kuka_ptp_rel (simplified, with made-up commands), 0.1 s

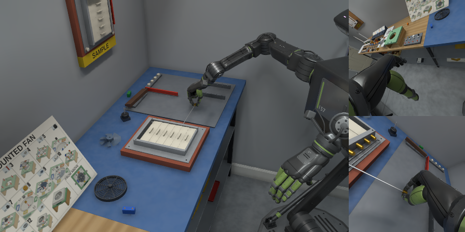R joints 103 93 -119 103 53 -56 69, 411 -560 855, 0 4 -100, 72 -70 -3, 0, tips 14 36 124, 16 57 125, 7 43 66, -10 40 58, -21 38 54. L joints 95 66 -71 124 74 -89 57, 441 250 1060, 0 0 -100, -100 0 0, 96, tips 15 12 123, 21 -106 124, 4 -106 125, -13 -107 122, -28 -104 102. Torso joints 381. Base. Camera 930 761 1744, -24 -79 -56, -95 31 -3

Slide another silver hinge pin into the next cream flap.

R: PTP_REL {A1 0.04, A2 -0.09, A3 0.21, A4 0.52, A5 -0.13, A6 -0.55, A7 0.40}
R: GRIP(0.2)
